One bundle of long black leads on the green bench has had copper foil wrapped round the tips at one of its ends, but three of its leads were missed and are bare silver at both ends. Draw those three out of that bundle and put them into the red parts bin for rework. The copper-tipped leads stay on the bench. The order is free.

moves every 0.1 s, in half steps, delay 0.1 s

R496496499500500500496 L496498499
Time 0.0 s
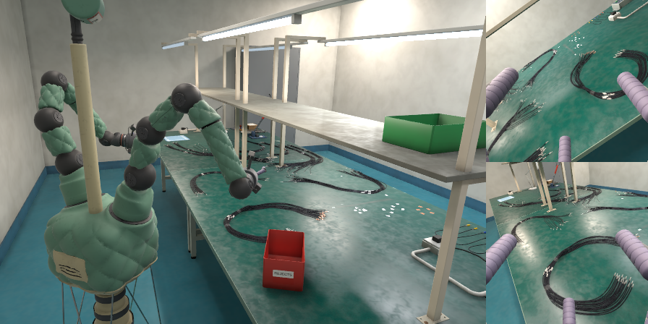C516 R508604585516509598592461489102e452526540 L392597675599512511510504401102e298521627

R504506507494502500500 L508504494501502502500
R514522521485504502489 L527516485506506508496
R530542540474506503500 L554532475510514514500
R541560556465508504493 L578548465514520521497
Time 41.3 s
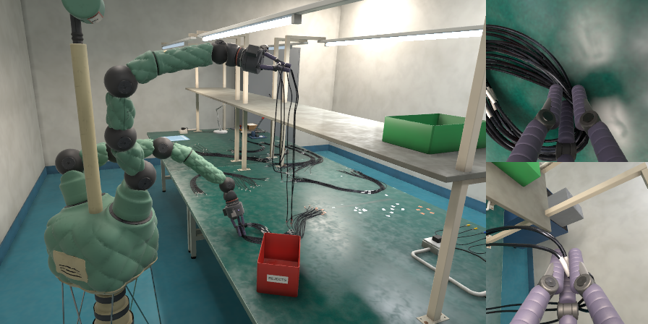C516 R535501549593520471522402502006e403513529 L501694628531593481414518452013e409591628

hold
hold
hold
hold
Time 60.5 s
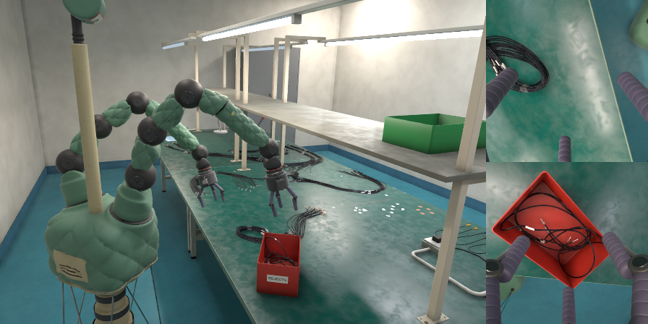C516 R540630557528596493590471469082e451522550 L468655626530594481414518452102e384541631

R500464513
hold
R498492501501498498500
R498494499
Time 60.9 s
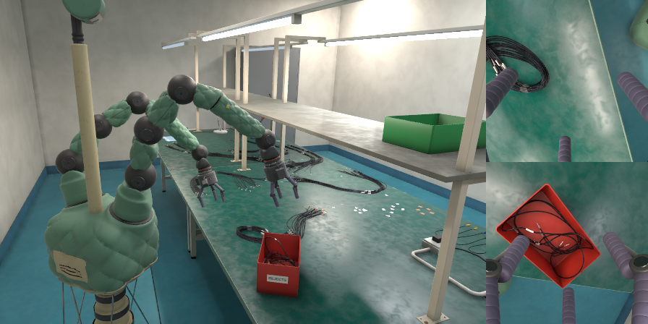C516 R541622560533594492591466477082e447520550 L469655626530594481414518452102e384541631

hold
hold
hold
hold
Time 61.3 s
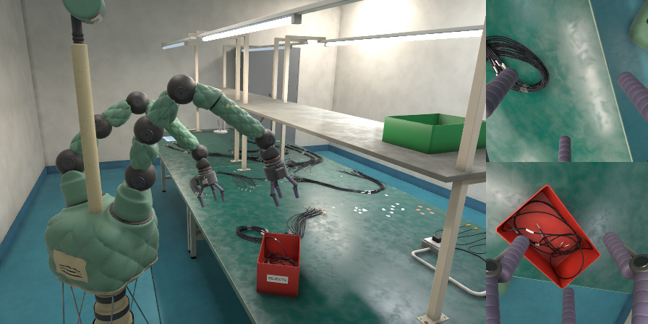C516 R541622560534594493591465477082e446519550 L469655626530594481414518452102e384541631

hold
hold
hold
hold
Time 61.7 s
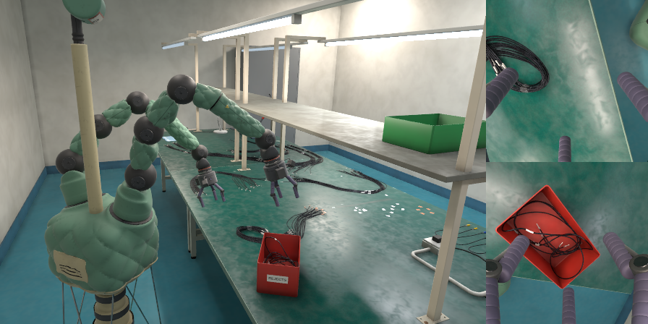C516 R541622560534594493591465477082e446519550 L469655626530594481414518452102e384541631

hold
hold
hold
hold
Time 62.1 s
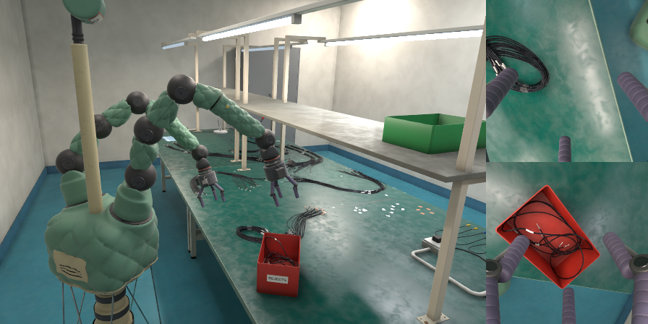C516 R541622560534594493591465477082e446519550 L469655626530594481414518452102e384541631

done
